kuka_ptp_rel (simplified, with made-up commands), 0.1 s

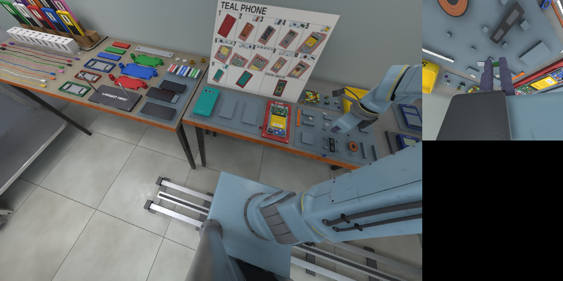R joints 47 10 27 121 -22 58 97, 406 -149 877, 0 0 -100, -77 64 -1, 11. Torso joints 342. Base. Camera 1 204 1310, 44 14 -89, 31 -95 0

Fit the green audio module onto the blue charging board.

PTP_REL {A1 -1.20, A2 -1.74, A3 1.54, A4 2.27, A5 1.33, A6 -0.73, A7 -3.52}
GRIP(0.0)
